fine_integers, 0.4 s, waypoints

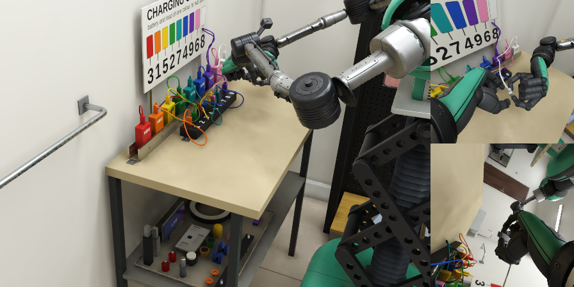R 486 14 133, 40 90 -18, -90 42 9, 5, tips 17 33 107, 19 59 108, 7 45 62, -10 43 56, -22 42 51. L 494 27 149, -27 -49 -83, -91 41 5, 15, tips 15 -26 124, 15 -67 125, 6 -44 74, -10 -40 66, -22 -39 60. Base. Camera 28 1398 744, 33 -80 -50, -92 -40 4
48643,1399,13293,-9297,15915,8911,470,1712,3262,10652,1927,5927,10798,651,4536,6242,-1002,4306,5578,-2178,4160,5127,49409,2683,14889,14170,-21655,3769,1490,1532,-2568,12435,1493,-6746,12528,644,-4369,7437,-991,-4018,6644,-2163,-3929,5963,0,0,0

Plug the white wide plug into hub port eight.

48644,1398,13300,-9297,15913,8910,0,1737,3708,10423,1958,5299,10472,654,4455,6296,-1014,4335,5552,-2112,4073,5200,48799,1159,15269,14175,-21645,3791,1535,1474,-2488,12442,1548,-6742,12537,558,-4369,7394,-978,-4017,6610,-2145,-3930,5972,0,-3,-1
